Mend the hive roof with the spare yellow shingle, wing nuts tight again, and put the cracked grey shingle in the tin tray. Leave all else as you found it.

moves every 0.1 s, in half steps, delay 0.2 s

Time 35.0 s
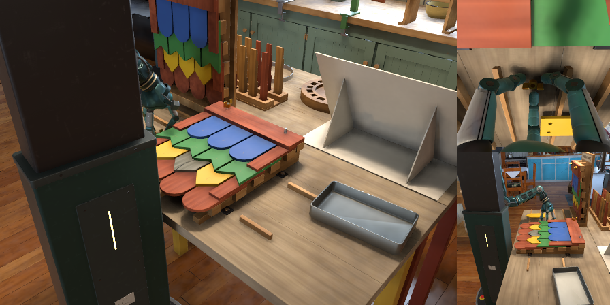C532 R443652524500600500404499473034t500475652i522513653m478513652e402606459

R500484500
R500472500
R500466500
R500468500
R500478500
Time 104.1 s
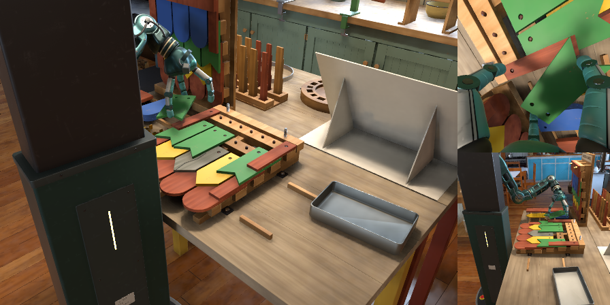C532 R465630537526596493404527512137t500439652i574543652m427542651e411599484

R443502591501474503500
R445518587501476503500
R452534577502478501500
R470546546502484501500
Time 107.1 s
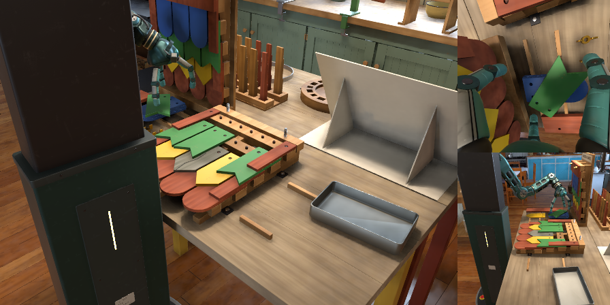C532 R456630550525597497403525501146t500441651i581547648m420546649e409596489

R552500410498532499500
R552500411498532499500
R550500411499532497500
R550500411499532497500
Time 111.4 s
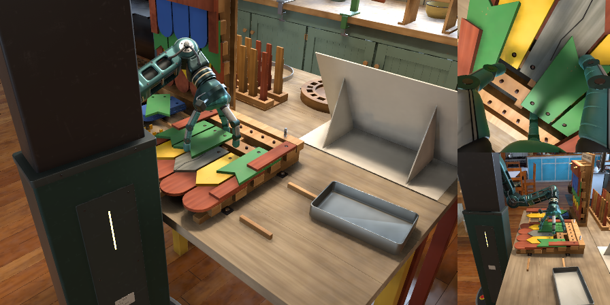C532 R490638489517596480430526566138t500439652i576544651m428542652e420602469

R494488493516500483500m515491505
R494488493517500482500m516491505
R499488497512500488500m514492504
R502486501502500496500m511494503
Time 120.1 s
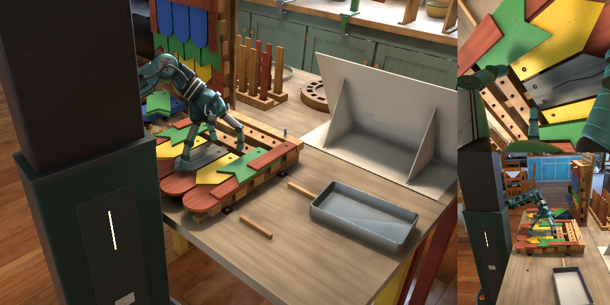C532 R491639478528596495408529528145t500444651i599557634m437537653e403606454

R499506502
hold
Ri499499501
Rm505497501
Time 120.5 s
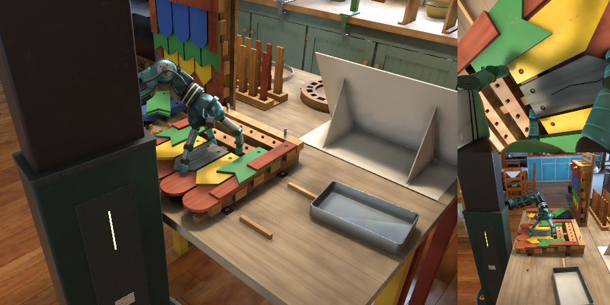C532 R490642478530595491409532526144t500445650i599557634m438536653e402606454

Ri494497506
Ri493496506m506497501
Rm507496501
Ri494497505m508495501
hold
Rm507496501
hold
Rm506497501
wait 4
R501496498509500500500
R500492496515500500500
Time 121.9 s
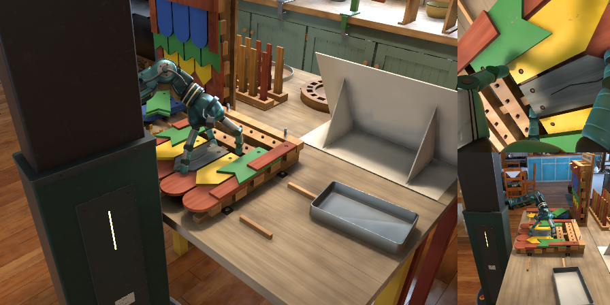C532 R490642478530595490409531526142t500445650i598557635m440535653e403606454

R502490496515500500500
R502490501514498498500
R506492507510490498500
R507496508505482498500
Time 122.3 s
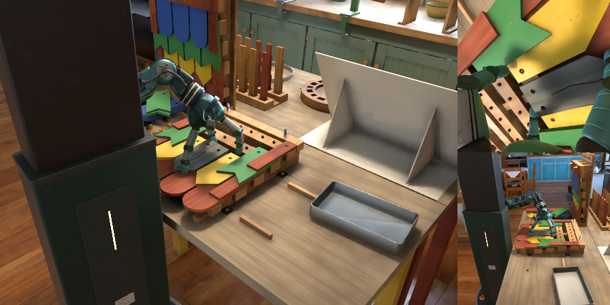C532 R491640478530595500409528529140t500445650i598557635m441534653e401606453

R506494505510488498500
R506490501514500498500t500499501i497498503
R509492504512508499500m504499501
R515498511506512501500i497498502m503498500
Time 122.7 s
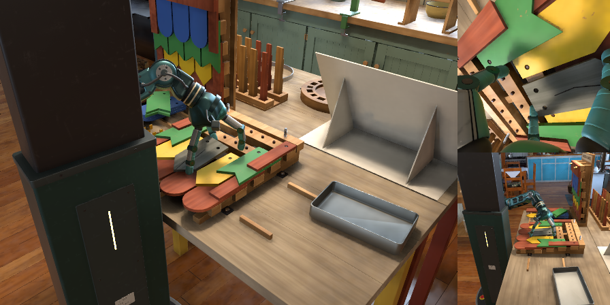C532 R492638480530595509407527524136t500445650i596555637m445532654e400606452

R518500517
R521500521501504498500
R518500519
R515498516502500501500
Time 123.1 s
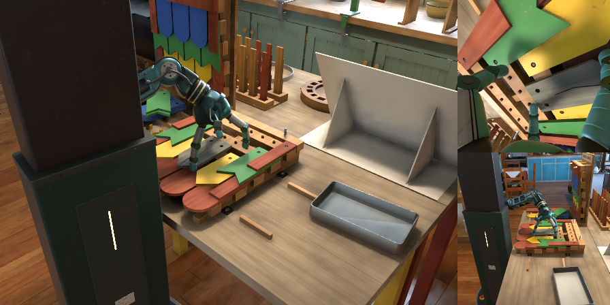C532 R496638482531595509408527530133t500444651i594554638m448530654e405606454

R511484505499502506500
R507468494498504508500t500499500
R503474493499502506500
R500490496i500500501
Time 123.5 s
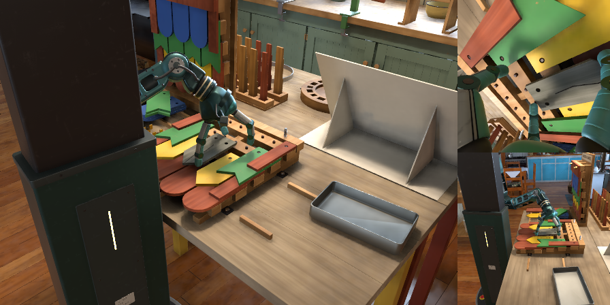C532 R498634484528596509408524531132t500444651i593554639m448530654e410605457

hold
hold
Rt500505500i495497504m506497500
Ri492495506m509495500
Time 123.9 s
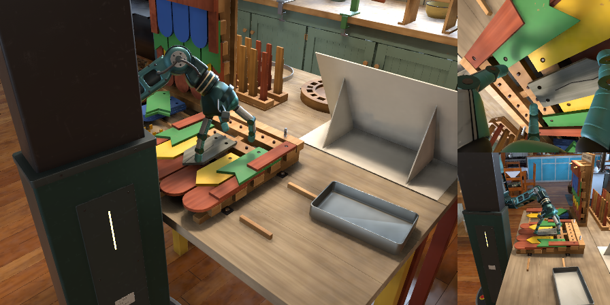C532 R498633483526596509408522531133t500443651i593554640m448530654e411605457

Rm505497502
Ri492495505m508495500
Ri492495505m508496500
Ri492495505m509495500
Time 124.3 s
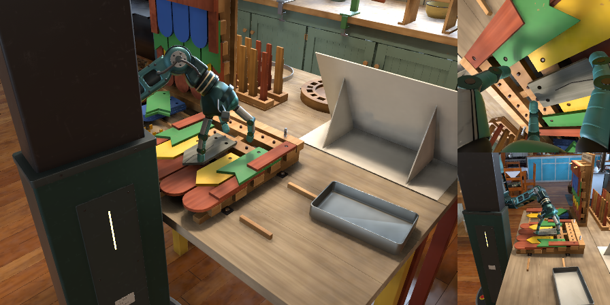C532 R498633483526596509408522531118t500448651i585549645m455526655e411605457

Rt500499500i492495505m507496500
Rt500498500i491495504m507496500
Rt500497501i492495504m507496500
Rt500497501i493496503m507496500
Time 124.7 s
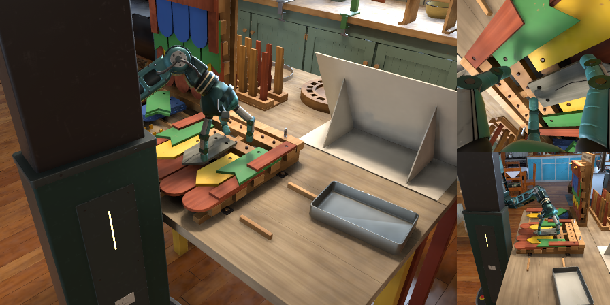C532 R498633483526596509408522531104t500448651i576544651m464521654e410605457

Rt500497501i494497502m507496499
Rt500497501m507496499
Rm507496499
R500492500i497498500m506497499e502492501
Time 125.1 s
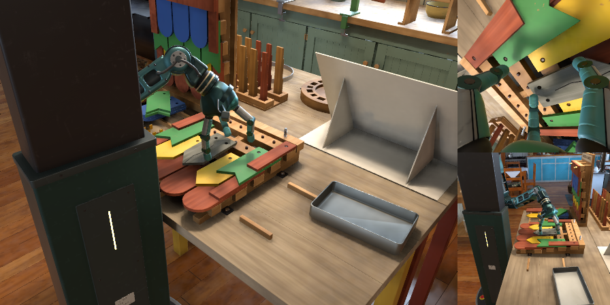C532 R498633483526596509408522531094t500444652i568539654m472516654e411605457

R500478500m506497499e502476501
R500460500i497498500m506497499e502462501
R500450500i497498500m506497499e504456502
R500448500i497498500m506497499e504456502
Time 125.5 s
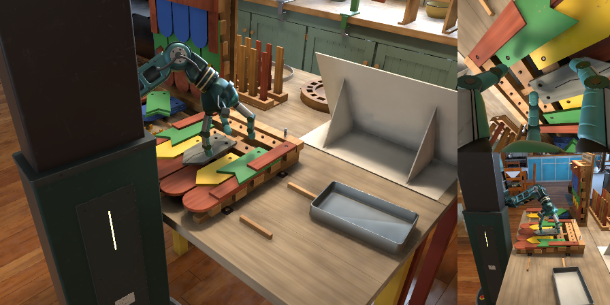C532 R498628483526596509408523531087t500442653i565537654m479512653e411601457

R500452500i497498500m506497498e504456502
R500456500i497498500m506497498e502456501
R500458500i497498500m506497498e500456500
R500458500i497498500m505497499e500456500
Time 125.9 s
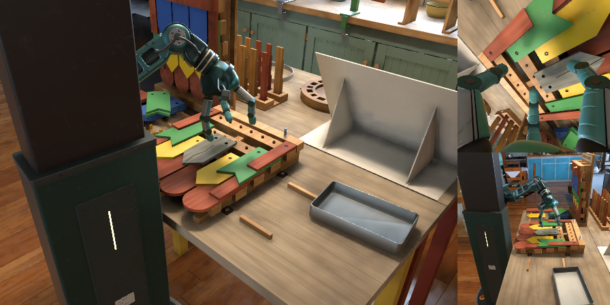C532 R498618483526596509408522531079t500442653i561535654m486508651e411591457

R500458500i497498500m505497499e500456500
R500464500i497498500m505497499e498458499
R500478500i497498500m506497498e496466498
Rm506497497
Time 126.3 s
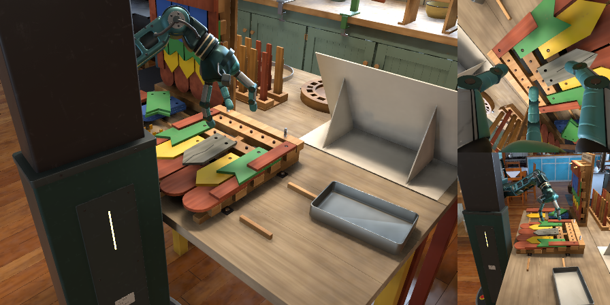C532 R498609483526596509408523531072t500442653i557533654m492505650e411582457

Ri497499500m506496497
Ri498499499m506497497
Ri498499499
Ri498499499
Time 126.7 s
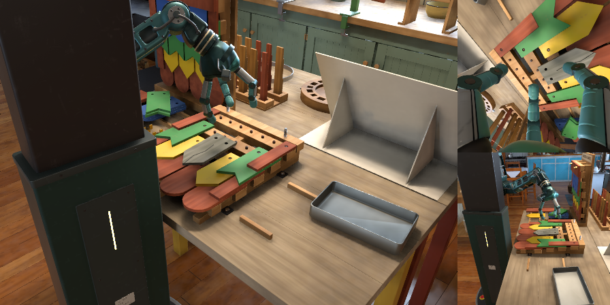C532 R498609483526596509408522531065t500442653i554531654m498501647e411580457

R499504502502506501500i496498499
R498514508505520502500
R497524512510530507500
R498528514512532508500
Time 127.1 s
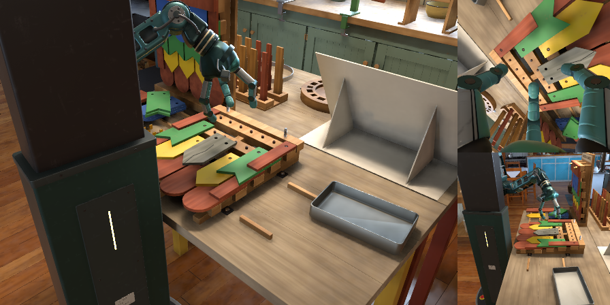C532 R498610484526596509410521537061t500442653i551529653m501500646e411580458

R498528514513532506500
R498528514513532506500
R496526514510532507500
R496526514510532507500
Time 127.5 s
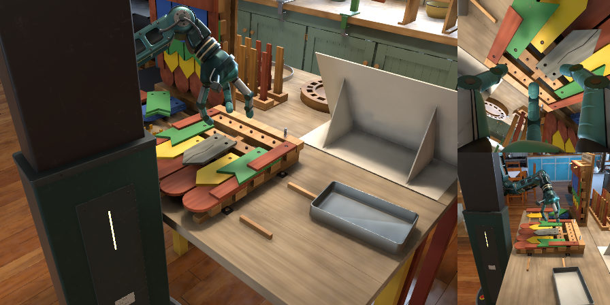C532 R497616487524596512420512559061t500442653i550529652m501500646e414580460

R496528514513532506500
R498528514513532506500
R498526514512532508500
R498526514512532508500
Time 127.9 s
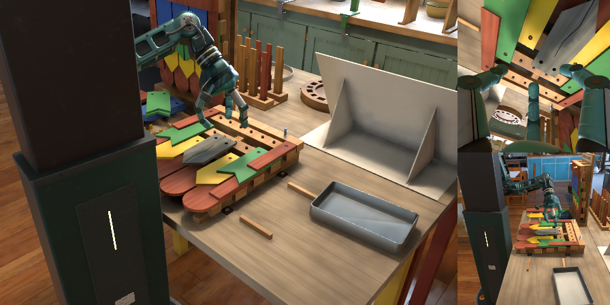C532 R496622490523596515436503577061t500442653i550529652m501500646e416579462

R498526514513532506500
R496528514513532506500
R496528514512532508500
R496526514512532508500
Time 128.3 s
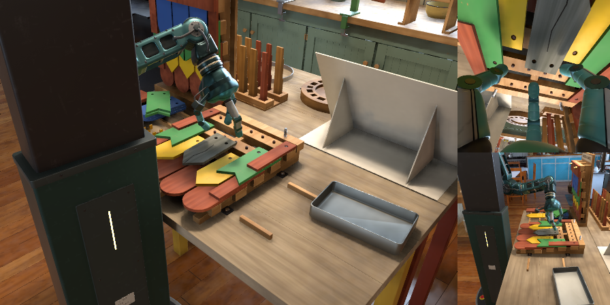C532 R496628493522596518457493590061t500442653i550529652m501500646e419578464

R498522510508526506500
hold
R499502502502504501500
hold
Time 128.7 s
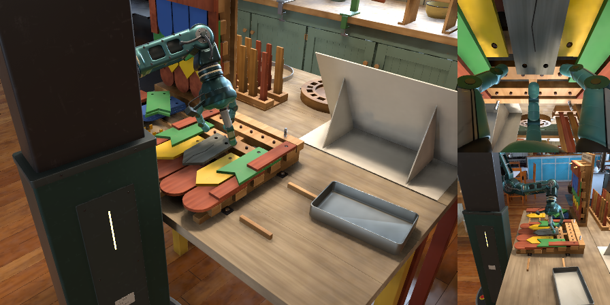C532 R496632495522595520474486595061t500442653i550529652m501500646e422577466

hold
hold
hold
hold
R500508500500498500500
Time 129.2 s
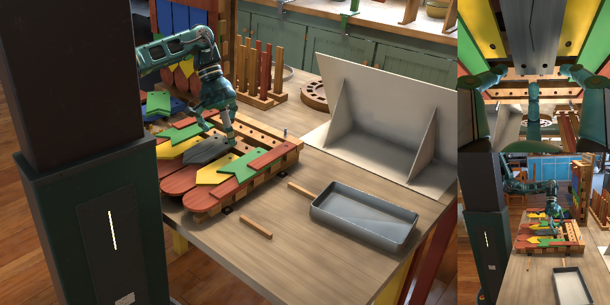C532 R495632495522595521474485595061t500442653i550529652m501500646e422577466

R500516500
R500520500500498500500
R502520501
R502520501500498500500
R500520500501496498500
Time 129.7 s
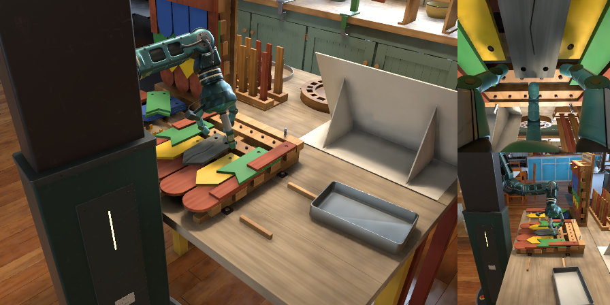C532 R495635496521595521473485595061t500442653i550529652m501500646e422577466

hold
R498504499
hold
hold
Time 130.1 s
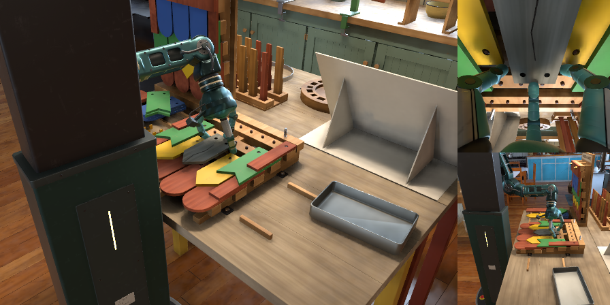C532 R496639496522595522471485594060t500442653i550529652m501500646e422577465

Rt500508499i489493500
Rt500515498
Rt500511499
Rt500506500i492495500
Ri488493499
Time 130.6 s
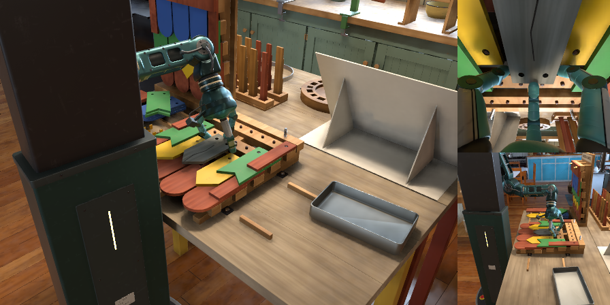C532 R496639496522595522471485594052t500449652i544526653m501500646e421577465

Rt500505501
Rt500507501
Rt500509500
Rt500511499
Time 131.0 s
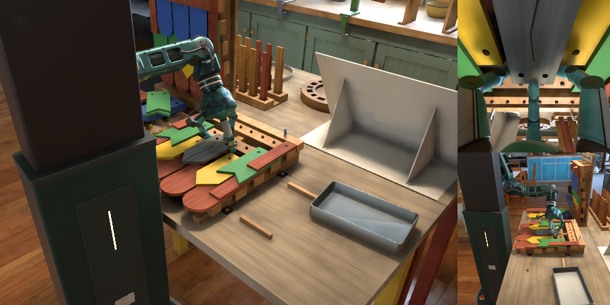C532 R495639496522595522471485594051t500448653i543525653m501500646e421577465

hold
hold
hold
hold
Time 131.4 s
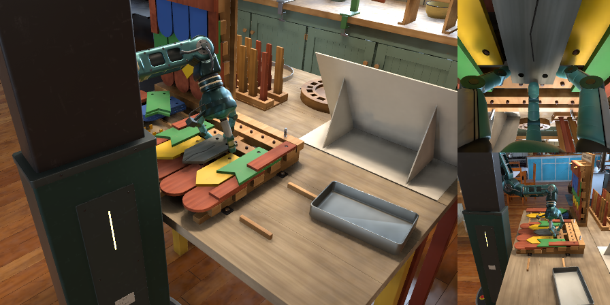C532 R495639496522595522471485595051t500449653i543525653m501500646e422577465

R503492499
R506478496
R507448494
R504428495
R502448496
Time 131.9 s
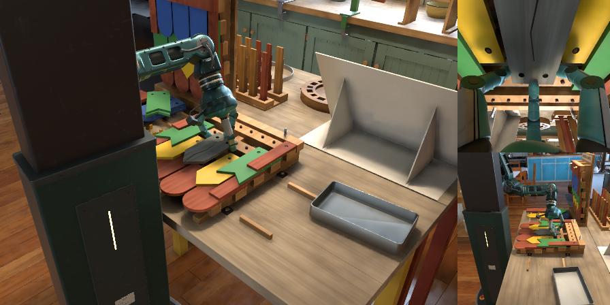C532 R496635495522595522471485594051t500449653i543525653m501500645e422577465

R501482498
R500498500
hold
hold
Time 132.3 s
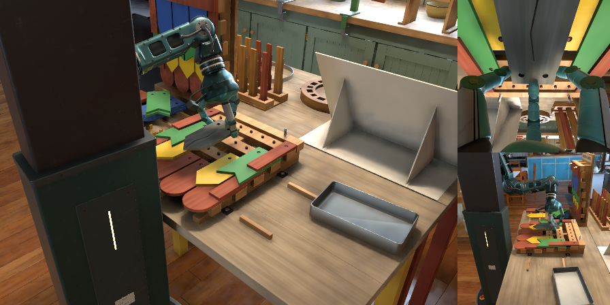C532 R497627495522595522471485594051t500449653i543525653m501500645e422577465

B495500495
B486500486
B475501476
R505500494501500503500 B465501466
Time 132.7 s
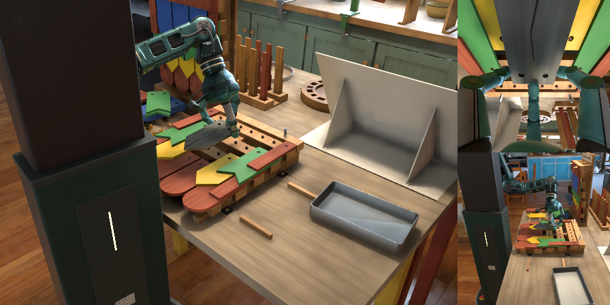C532 R499627492523595521472486595051t500449653i543525653m501500645e424577463

B456502458
R506500492 B448502451
B441503445
B436503439
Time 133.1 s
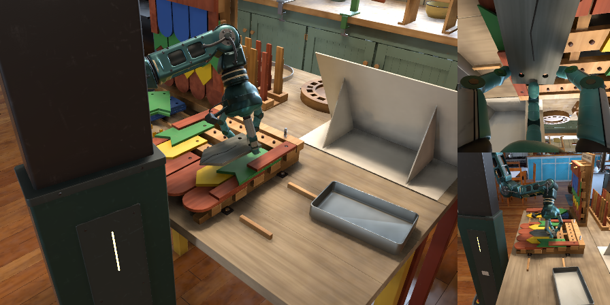C532 R516627466524595518484485598051t500449653i543525653m501500645e438577447

B433504435
B431504433
B431504433
B432504434
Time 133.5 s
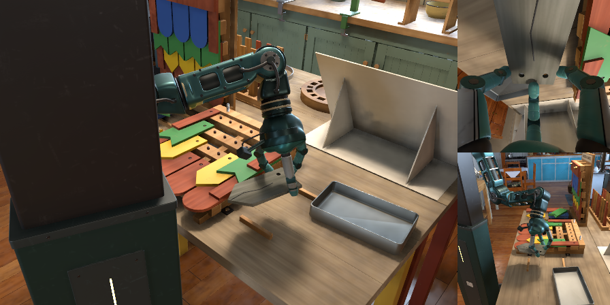C532 R535627422527595514503485599051t500449653i543525653m501500645e455577419

B435504436
B439504442
B445503448
B453503456
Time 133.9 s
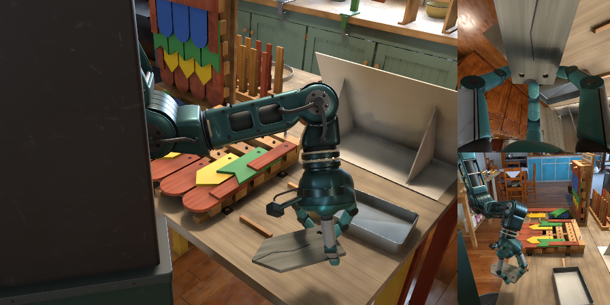C532 R546627376529595509522485596051t500449653i543525653m501500645e467577387

B462502464
R499500506498502499500 B470501473
B480501483
R498500508 B491501491
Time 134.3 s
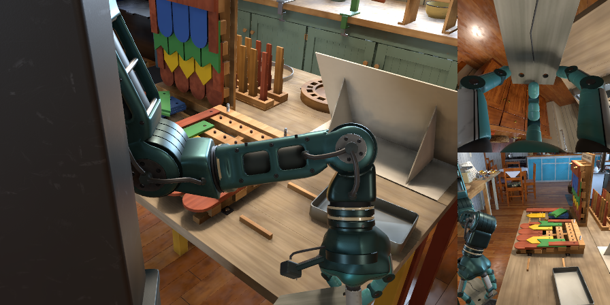C532 R548627347530595505533484593051t500449653i543525653m501500645e471577367

hold
hold
hold
hold
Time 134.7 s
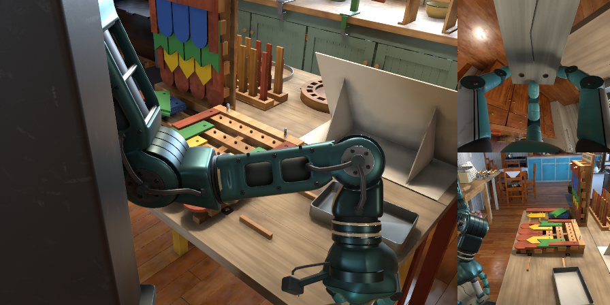C532 R548627344530595504534485593051t500449653i543525653m501500645e471577365

hold
hold
hold
R499498502500498500500
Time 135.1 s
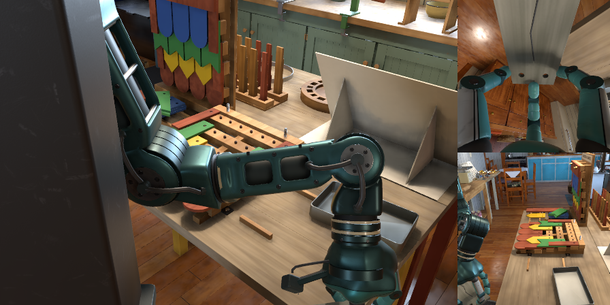C532 R548627343530595504534485593051t500449653i543525653m501500645e471577365

hold
hold
R502476519500488500500
R507454538500474500500
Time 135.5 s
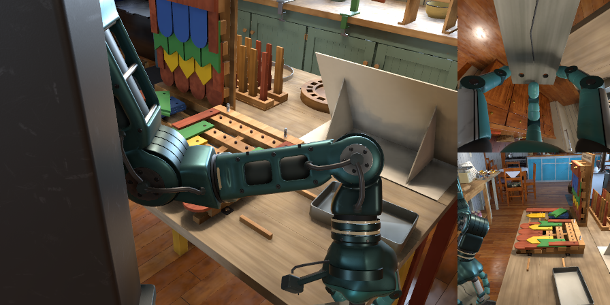C532 R548627344530595504534485593051t500449653i543525653m501500645e471577365

R507456552502466501500
R507472556502464501500
R507480556501462498500
R508482554501462498500
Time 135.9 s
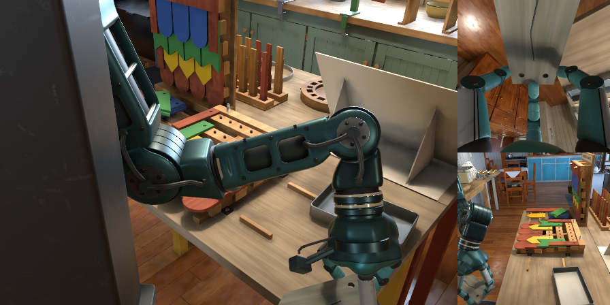C532 R549619354528595511513484598051t500449653i543525653m501500645e471577367

R508484554503462499500
R508482554503464499500
R508484554502464501500
R508484554502464501500
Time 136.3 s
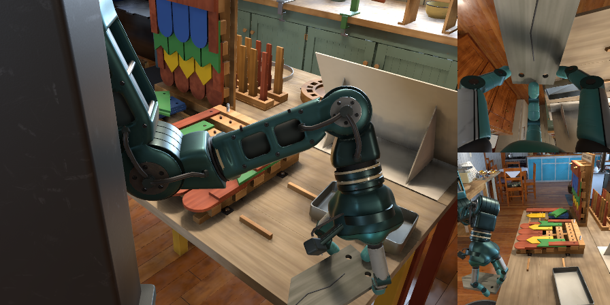C532 R551615366525595520485484598051t500449653i543525653m501500645e471577369

R510484555503464499500
R508482554503462499500
R508482554501462498500
R508484554501464498500
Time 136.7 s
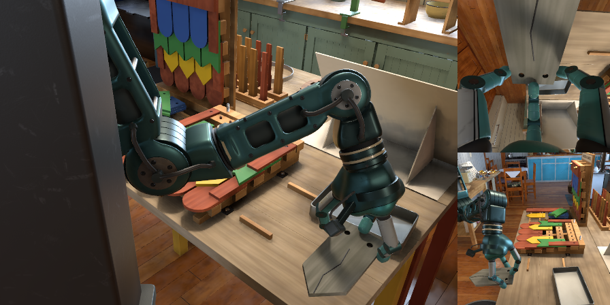C532 R552612377518595527460483590051t500449653i543525653m501500645e473576371

R507484556502464501500
R507484556502464501500
R510484555503464499500
R510484555503464499500
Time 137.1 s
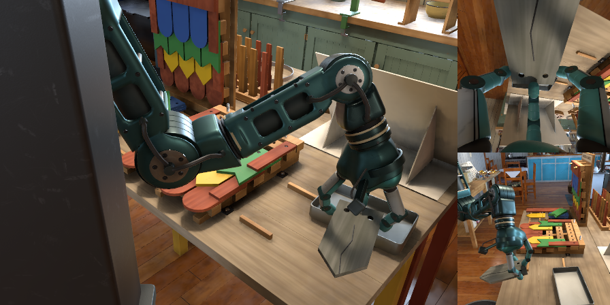C532 R554608389511594531437482576051t500449653i543525653m501500645e476575374

R508482554502464501500
R507482556500462500500
R509482557501462498500
R507484556503464499500
